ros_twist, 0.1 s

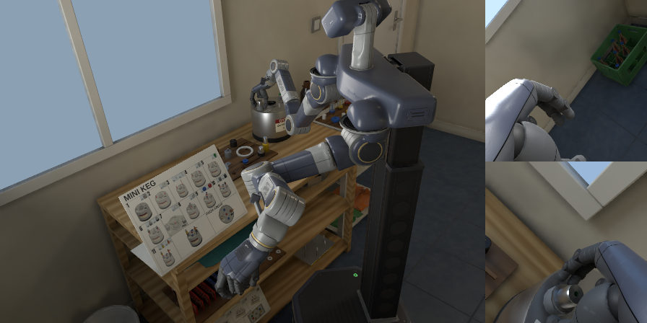R 305 -683 193, -1 0 -100, 78 -63 0, 41, tips 15 19 124, 24 75 125, 6 75 125, -10 40 64, -22 40 58. L 445 502 258, 0 0 -100, -95 -33 0, 45, tips 15 -17 124, 24 -76 126, 7 -77 125, -10 -40 66, -21 -39 60. Base. Camera 406 1125 979, 1 -85 -52, -100 4 -8

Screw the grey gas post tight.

right_twist: {linear: {x: 0.000, y: 0.000, z: 0.000}, angular: {x: -0.02, y: -0.01, z: 2.07}}
right_gripper: {position: 0.041}
right_thumb: {thumb_x: 0.000, thumb_y: 0.000, thumb_z: 0.000}
right_index: {index_x: 0.000, index_y: 0.000, index_z: 0.000}
right_middle: {middle_x: 0.000, middle_y: 0.000, middle_z: 0.000}
right_ring: {ring_x: 0.000, ring_y: 0.000, ring_z: 0.000}
right_little: {little_x: 0.000, little_y: 0.000, little_z: 0.000}
left_twist: {linear: {x: 0.000, y: 0.000, z: 0.000}, angular: {x: 0.00, y: 0.00, z: 0.00}}
left_gripper: {position: 0.044}
left_thumb: {thumb_x: 0.000, thumb_y: 0.000, thumb_z: 0.000}
left_index: {index_x: 0.000, index_y: 0.000, index_z: 0.000}
left_middle: {middle_x: 0.000, middle_y: 0.000, middle_z: 0.000}
left_ring: {ring_x: 0.000, ring_y: 0.000, ring_z: 0.000}
left_little: {little_x: 0.000, little_y: 0.000, little_z: 0.000}
cmd_vel: {linear: {x: 0.000, y: 0.000}, angular: {z: 0.00}}
